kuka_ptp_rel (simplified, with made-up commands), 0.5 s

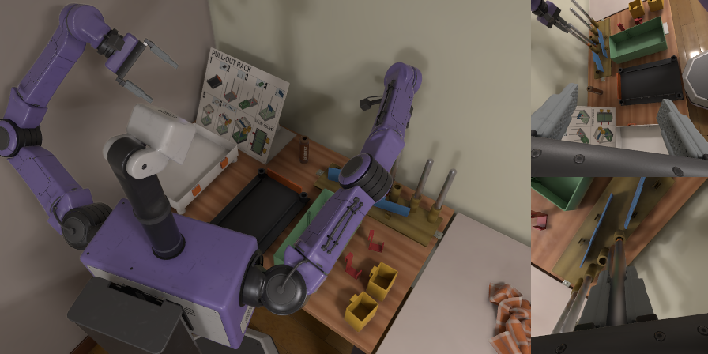R joints 117 23 38 34 -8 -110 93, 659 -369 275, 0 0 -100, 85 53 0, 18. L joints 137 62 91 95 110 109 -112, 403 187 547, 12 -70 -71, -73 42 -54, 94. Torso joints 703. Base. Camera -278 -378 1186, 58 26 -77, 35 -94 -5

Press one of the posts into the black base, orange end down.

R: PTP_REL {A1 8.00, A2 -4.29, A3 -0.79, A4 13.98, A5 1.49, A6 4.31, A7 11.61}
R: GRIP(0.4)
L: PTP_REL {A1 -0.06, A2 -0.06, A3 -0.03, A4 -0.03, A5 0.00, A6 -0.07, A7 0.01}
